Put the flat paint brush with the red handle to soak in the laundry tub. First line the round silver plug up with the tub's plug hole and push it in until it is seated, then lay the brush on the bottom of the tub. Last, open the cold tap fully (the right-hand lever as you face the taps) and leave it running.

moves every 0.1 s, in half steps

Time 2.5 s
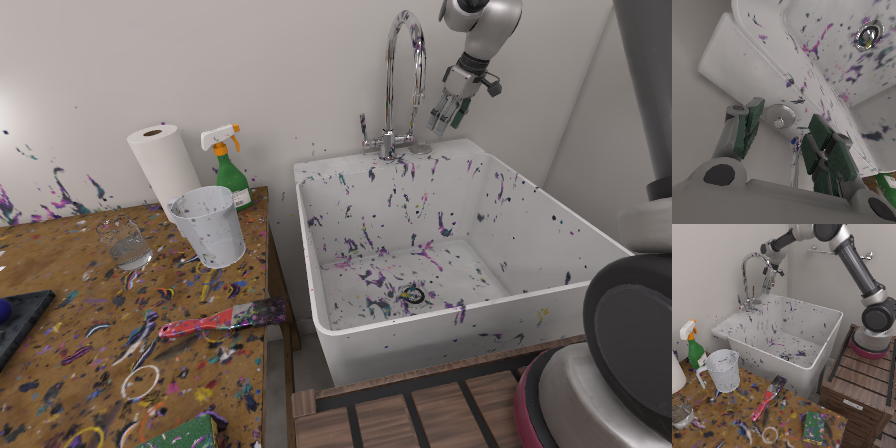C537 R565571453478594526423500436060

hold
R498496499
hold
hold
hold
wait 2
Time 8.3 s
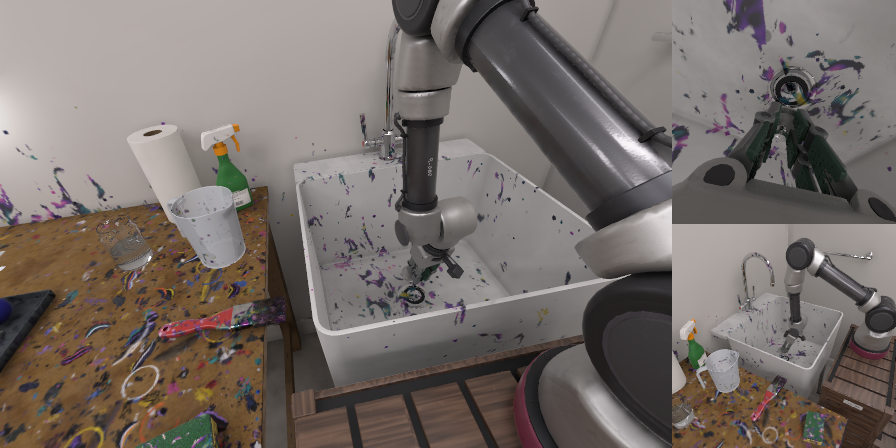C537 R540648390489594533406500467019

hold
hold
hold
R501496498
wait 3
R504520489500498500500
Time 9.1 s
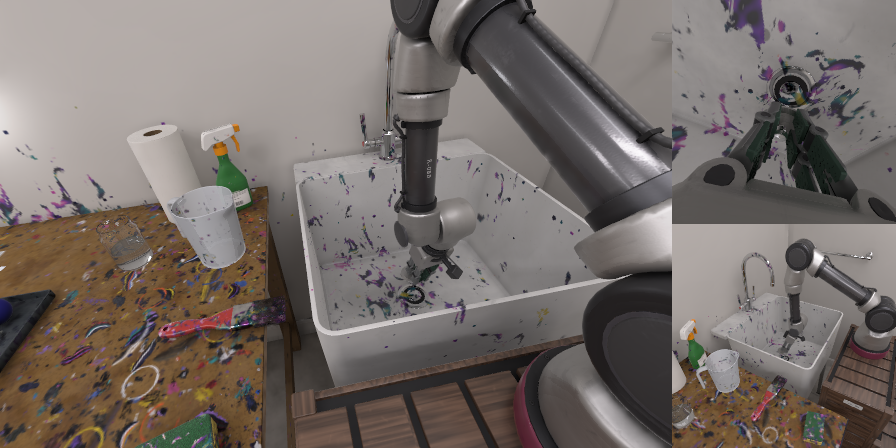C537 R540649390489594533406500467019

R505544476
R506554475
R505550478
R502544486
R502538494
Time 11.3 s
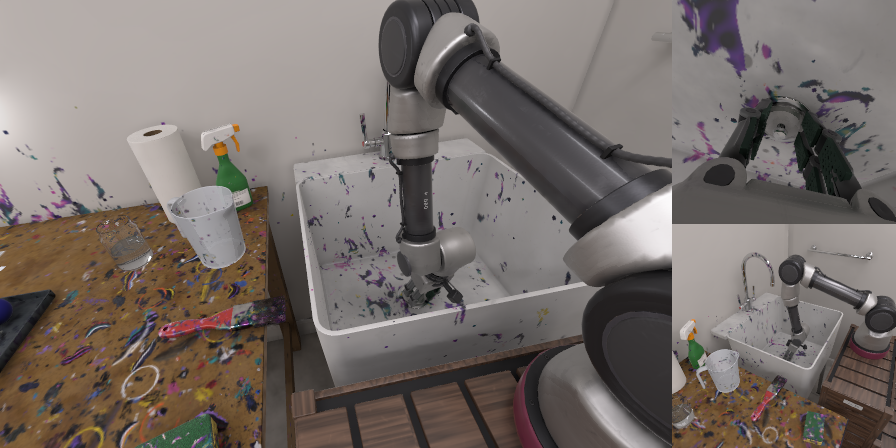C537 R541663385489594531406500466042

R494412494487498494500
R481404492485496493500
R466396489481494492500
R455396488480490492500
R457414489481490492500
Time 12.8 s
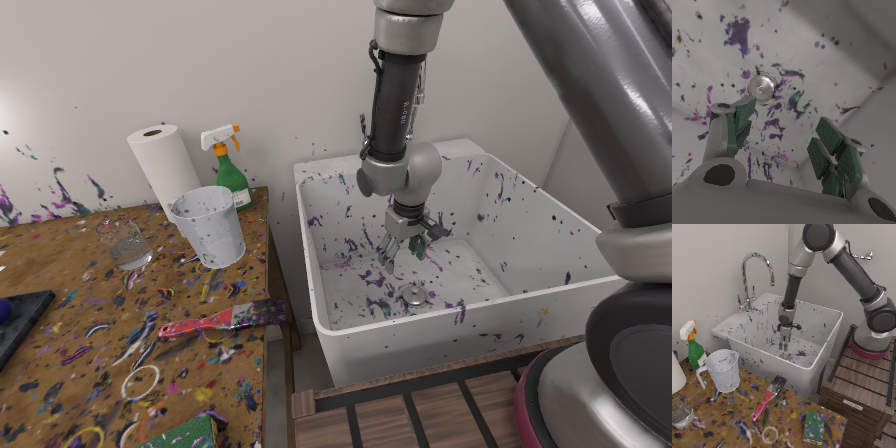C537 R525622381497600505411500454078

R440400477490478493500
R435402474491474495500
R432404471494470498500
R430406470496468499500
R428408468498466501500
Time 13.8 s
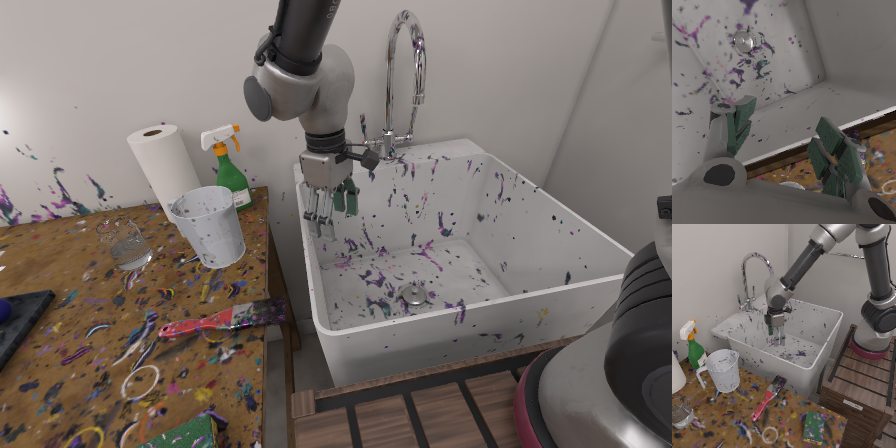C537 R488581363500600500453500412078

R413480436499458502500
R414492432499458502500
R411500429499458502500
R411506427498458501500
R409512428498460501500
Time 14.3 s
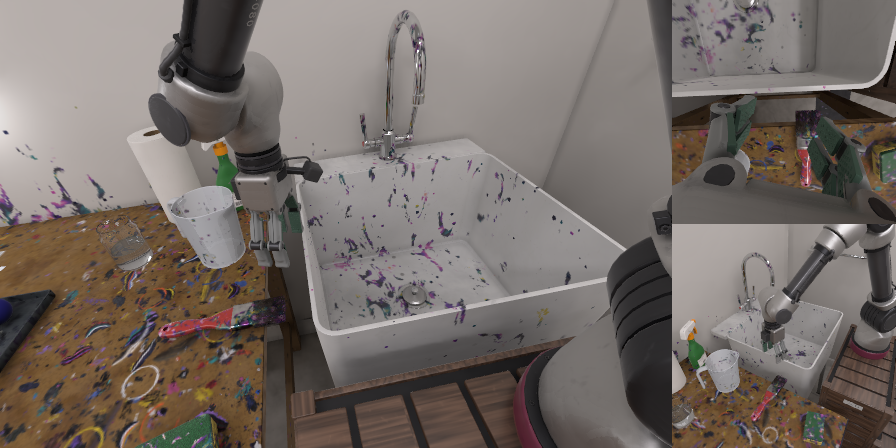C537 R465580346501600500488500401078

R406516432499462502500
R404522437499464502500
R406528444498470501500
R425526458498478501500
R447518469499484504500
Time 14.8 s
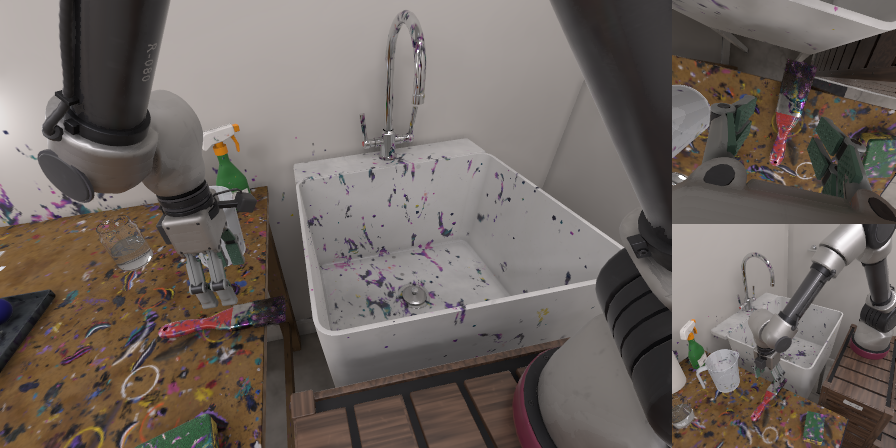C537 R443586334501600500514500401078

R470508482499490504500
R488502492
R497498497
hold
hold
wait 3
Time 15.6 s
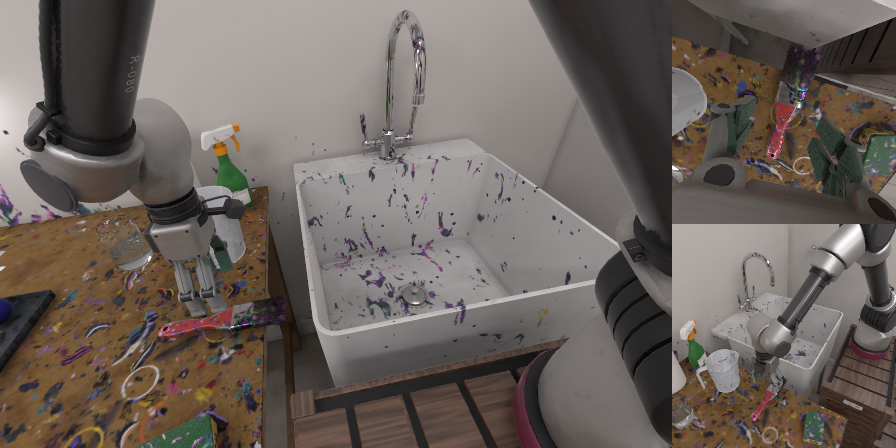C537 R439587332500600500516500401078

R504498499
hold
hold
hold
R511516499500500500494
R521538498
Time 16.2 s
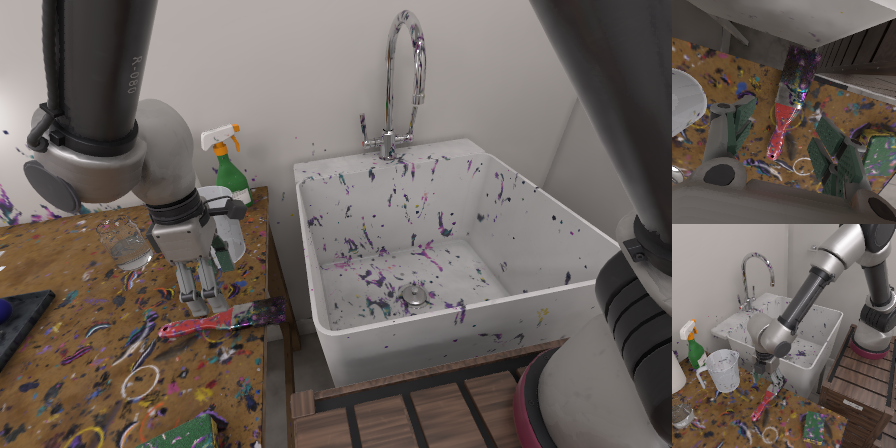C537 R440588332500600500516500401078

R526552497
R524552497500498500500
R518546497
R511538497
R505532497
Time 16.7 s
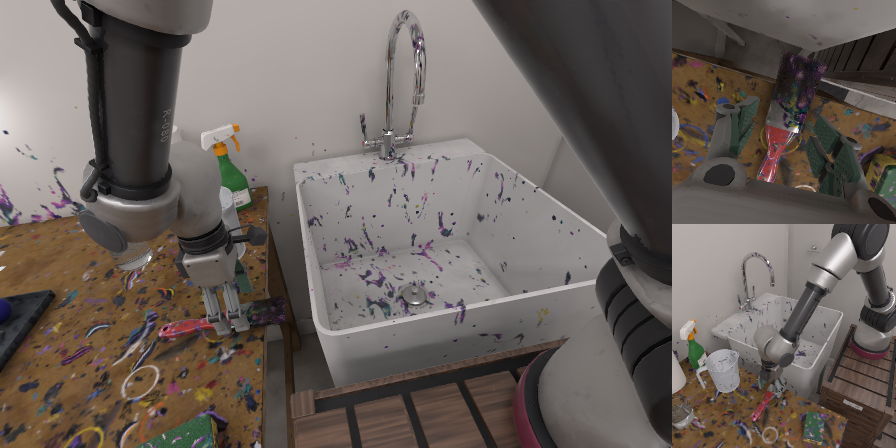C537 R445601332500600499517499402072

R502526499
R502516499
hold
hold
R501496498502500501460
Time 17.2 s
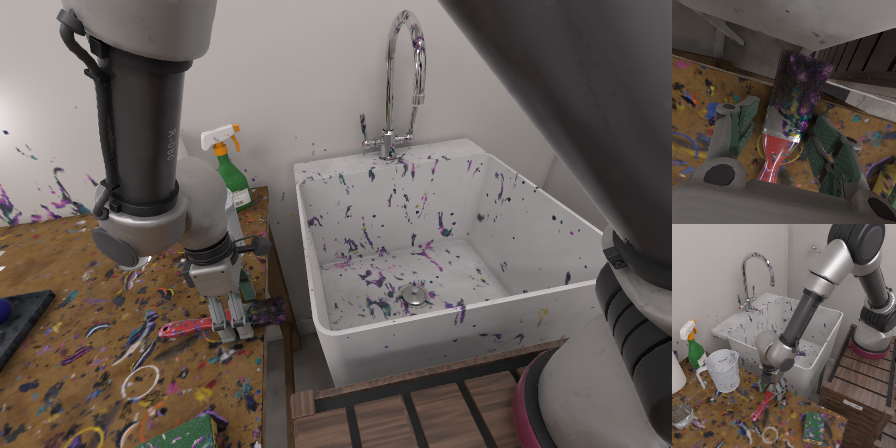C537 R445606332500600499517499402072

R501496498502500501460
R501496498500500500460
hold
R502496501500500500460
R502496499500500500460
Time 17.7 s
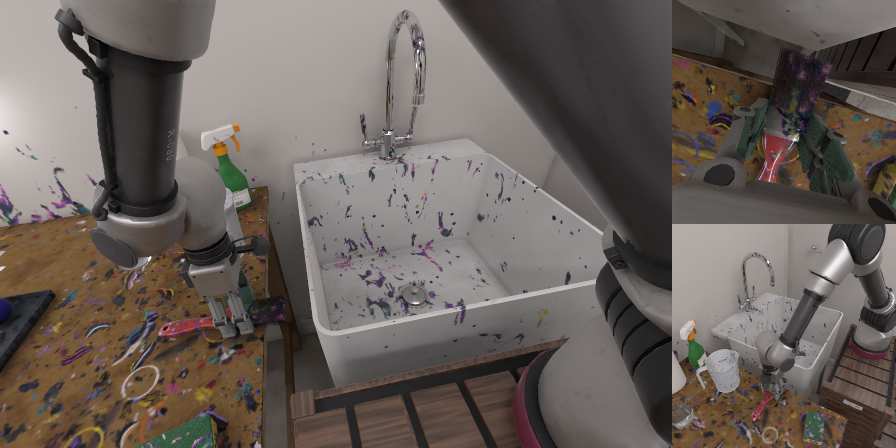C537 R445605332500600500517500402050

R502496499500500500490
R502496499500500500490
R502496499500500500490
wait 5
R501476498
R501454498
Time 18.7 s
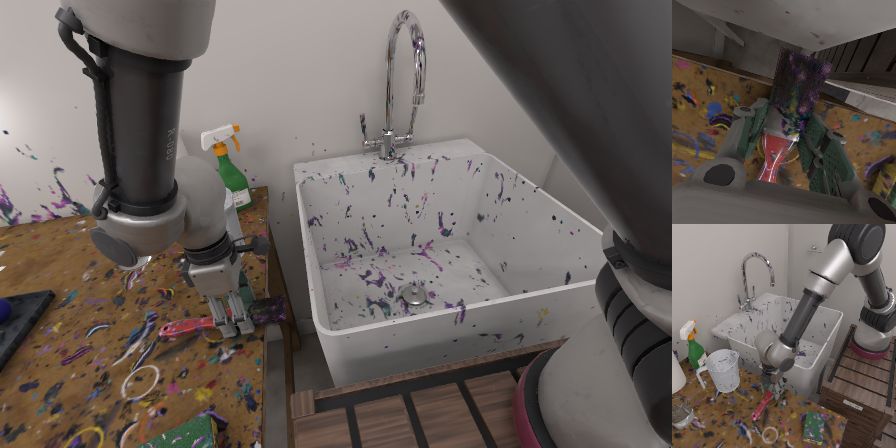C537 R445604332501600500517499402050

R500430500
R502418501
R502414499
R502420499
R501438498500500500500
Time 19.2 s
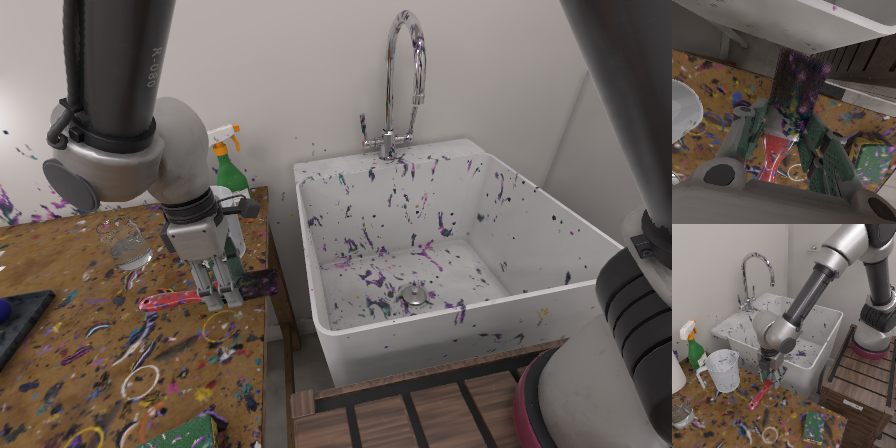C537 R445585332500600500517500402050

R501454498
R501476498
hold
R502498499
hold
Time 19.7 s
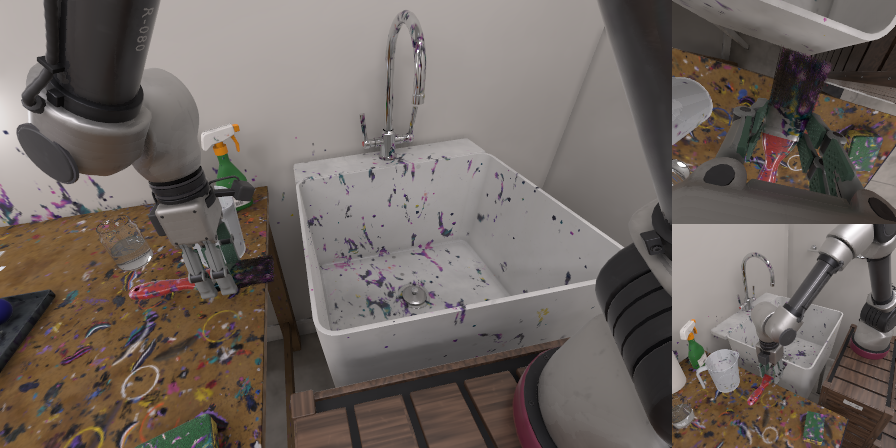C537 R445579332500600500517500402050

R506496500
R527496508
R555496517
R584494528
R601492533
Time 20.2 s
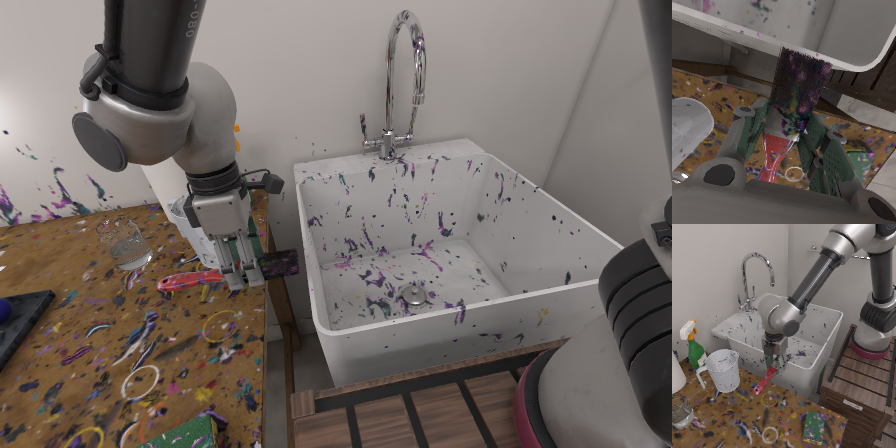C537 R457579336500600499517500402050

R608494537
R610494538
R610494538
R612494536
R610494536
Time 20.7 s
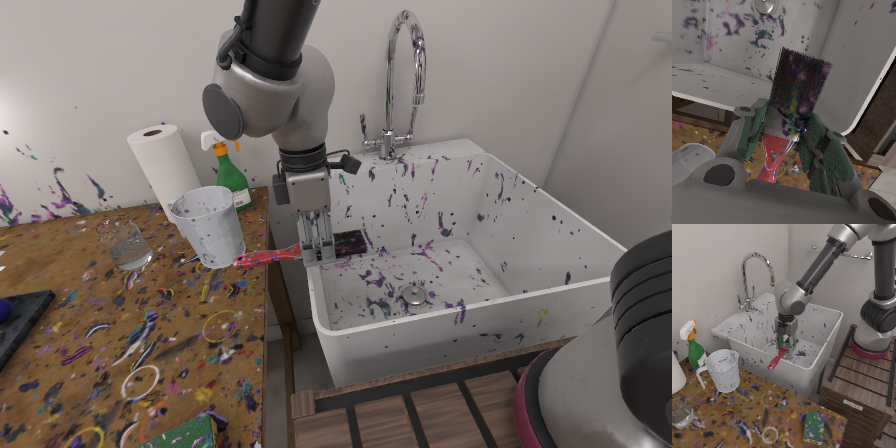C537 R486579345499600499517499402050

R610494538
R610496538
R610500538
R607512535
R603528533
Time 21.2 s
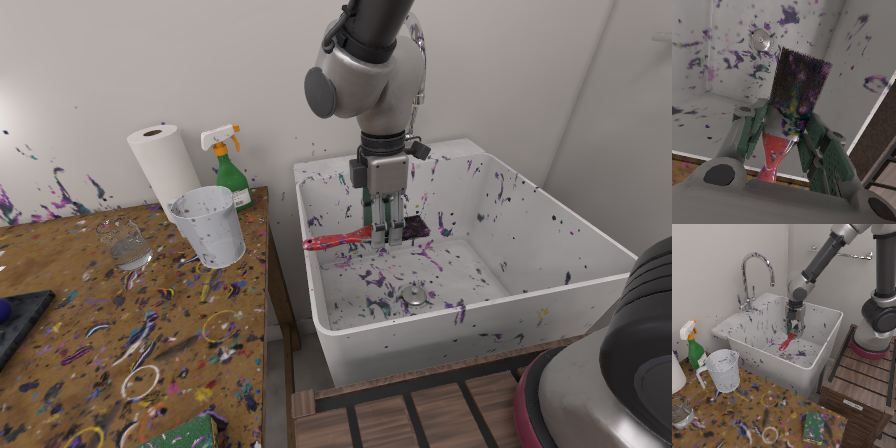C537 R514580355500600499517499402050

R587554529
R570578524
R548596515502500499500
R529606509
R516610503
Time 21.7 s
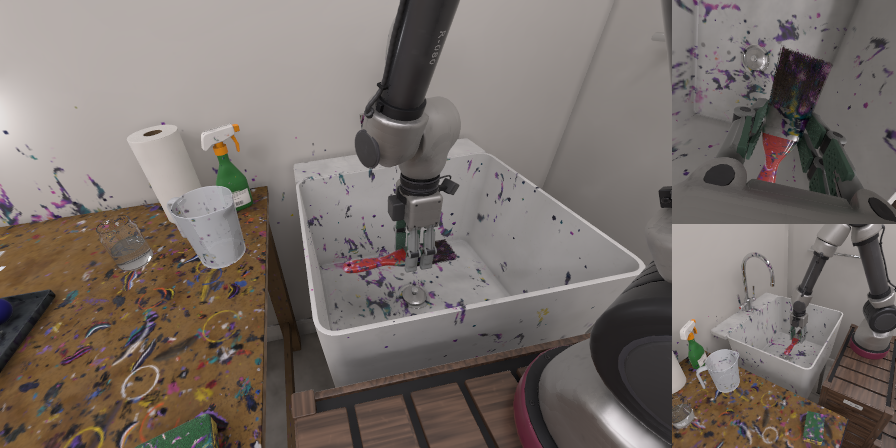C537 R527604359500600500517500401050

R508612500
R504612499
R502614499
R504612499
R504612499
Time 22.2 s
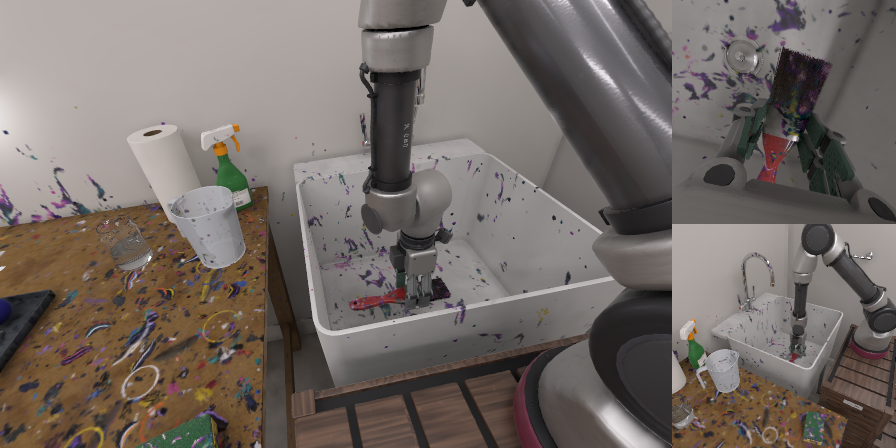C537 R529633360500600500517500402050

R505612497
R502612499
R502604499
R502592499
R503570497
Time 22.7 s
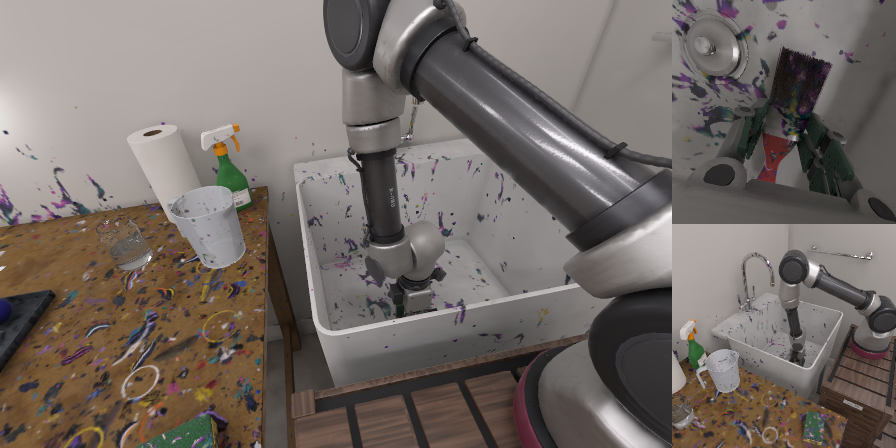C537 R529661359500600500517500402050

R502548499
R502534499
R500528500500500500520
R501516498
hold
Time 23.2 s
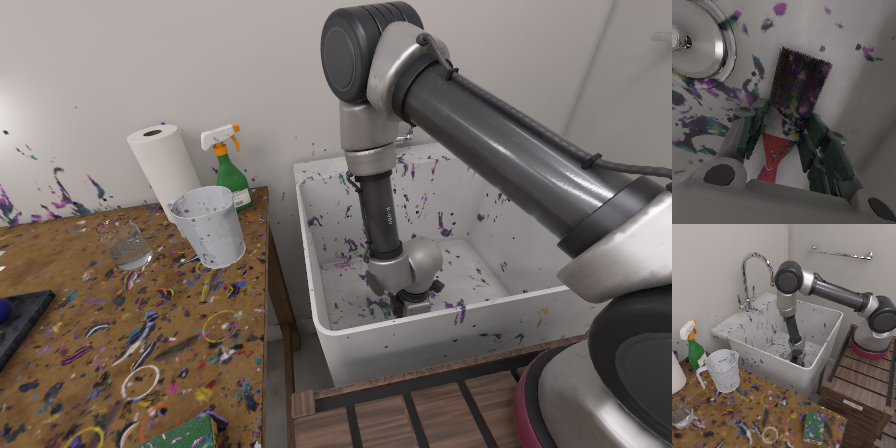C537 R530668359500600500517500402057

hold
hold
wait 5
R498498499
hold
hold
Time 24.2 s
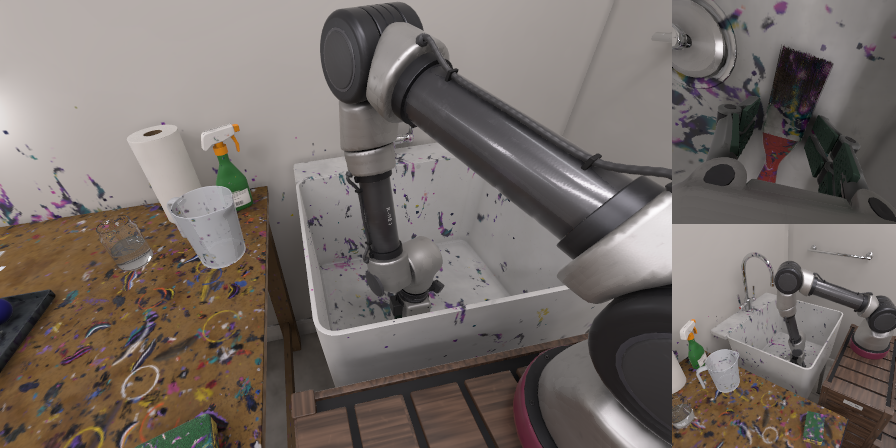C537 R529668359500600500517500402070

hold
R501468498
R502438501500500500476
R512416508
R526412516
R544408526
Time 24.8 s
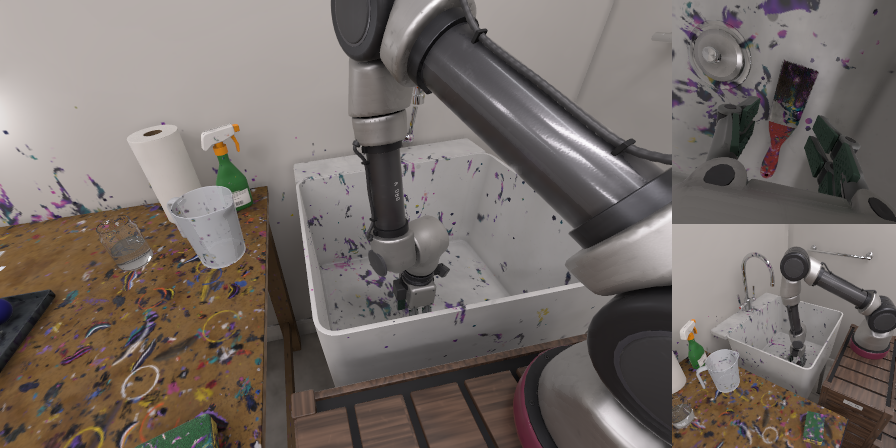C537 R532654361500600500517500402070

R556408536
R563410540
R563410540500500500500
R557410545501502504500
R554408550500504508500
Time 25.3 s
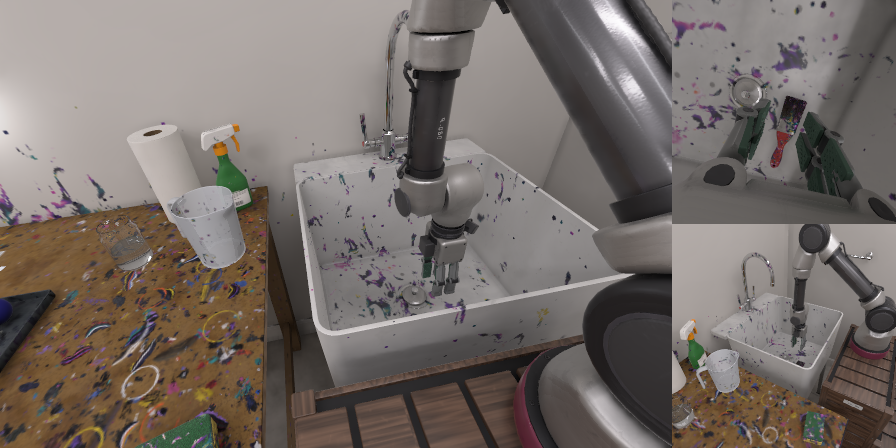C537 R547631371499600500517501401046

R548410556500504515500
R545410560499506518500
R536410566501508525500
R531410570501510530500
R523414574502510534500
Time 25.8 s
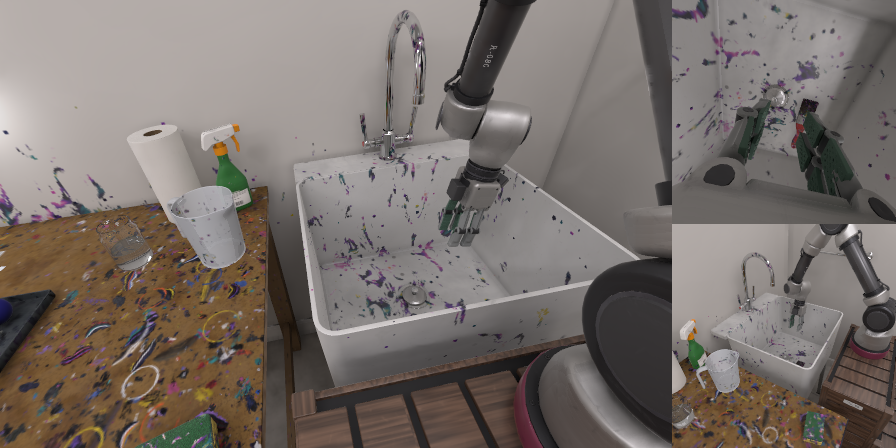C537 R558608387481598502510504401046

R519416575501512538500
R515418574500512540500
R513420575502512540500
R512422577502512540500
R509422580502512542500
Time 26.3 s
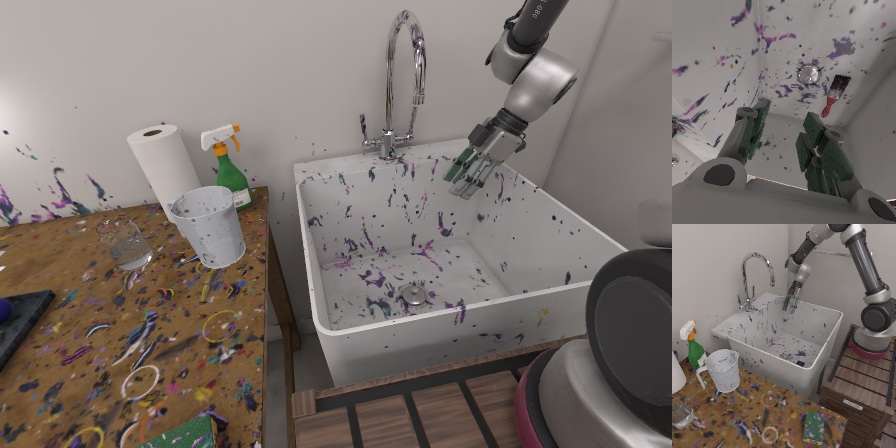C537 R563588406450587507498507400046

R505424585502512542500
R502426590502512540500
R498428596502512540500
R493432598503512539500
R490438601503512539500
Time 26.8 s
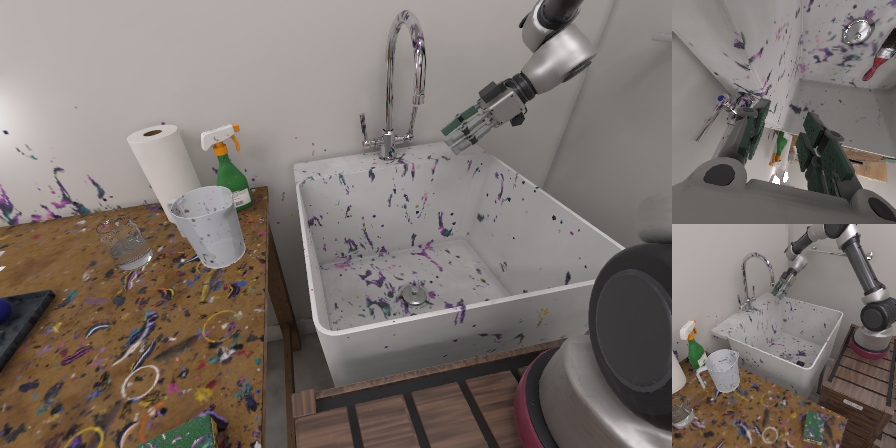C537 R564570429425565514485505401046

R487440603502512536500
R486444602502512536500
R485446596502512534500
R487458576503510526500
R491470551502508520500
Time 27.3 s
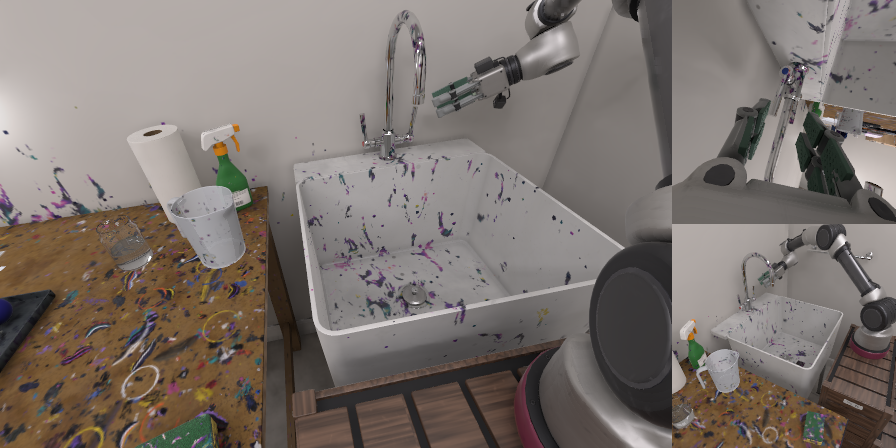C537 R561557453412542522476500403046

R494482527
R498490512
R498494501501500502500
hold
hold
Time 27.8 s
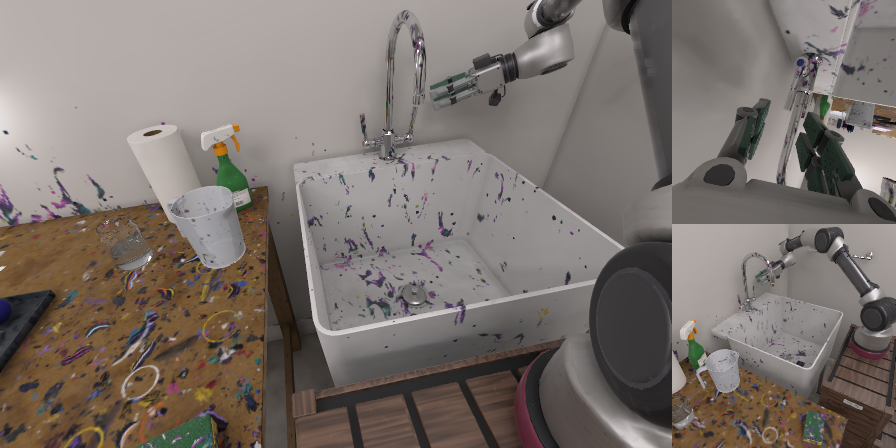C537 R560555457410537524474500403046

hold
hold
hold
R497496497
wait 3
R475504492
R453514490
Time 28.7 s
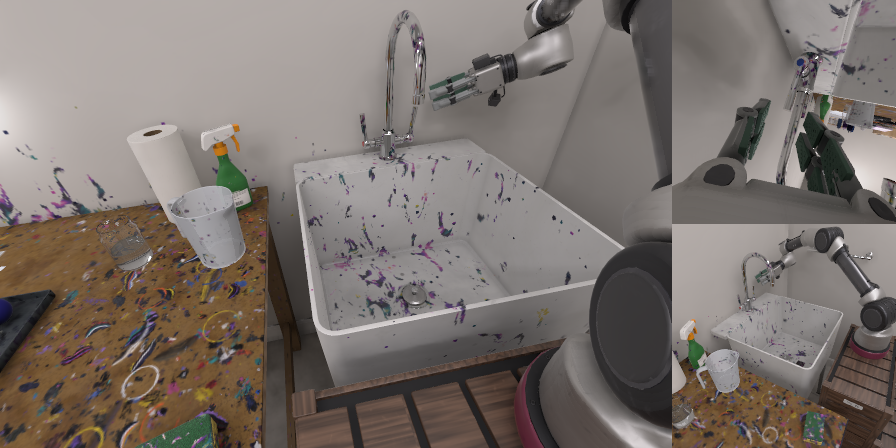C537 R559556457410537524474500403046

R439518494
R444518498
R448516501
R454514499
R470508481
